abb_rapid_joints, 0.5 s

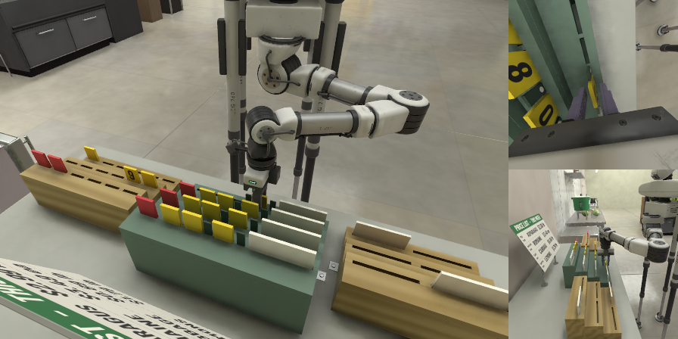R joints -61 88 88 138 89 93 31, 558 -43 66, 0 0 -100, -95 31 0, 25. Torso joints 649. Base. Camera 1110 -39 623, -77 -3 -64, -5 100 1
MoveAbsJ [-61.4,88.2,87.5,138.4,89.3,93.1,30.9], vmax, fine, tool0;
g_MoveTo 24.9;
Set_torso [649.2];
Set_base [0.0,0.0,0.0];

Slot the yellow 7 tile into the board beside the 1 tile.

MoveAbsJ [-60.7,89.9,83.8,138.2,85.5,94.4,30.1], vmax, fine, tool0;
Set_base [-0.1,0.2,0.0];
